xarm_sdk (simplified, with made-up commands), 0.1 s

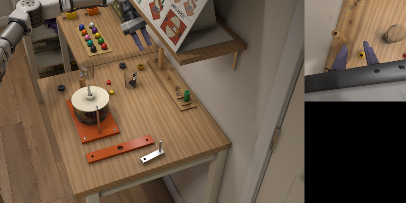R 863 200 129, 25 -52 -82, -90 -44 0, 38. Base. Camera 344 -1037 1028, 30 68 -67, 92 -40 2
arm.set_servo_cartesian([863.1, 199.5, 129.0, 179.7, -35.4, -63.7])
arm.set_gripper_position(292)
base.move(0.0, 0.0, 0.0)

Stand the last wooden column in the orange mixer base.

arm.set_servo_cartesian([899.8, 194.3, 130.1, 180.3, -35.2, -60.5])
base.move(0.1, 0.1, 0.0)
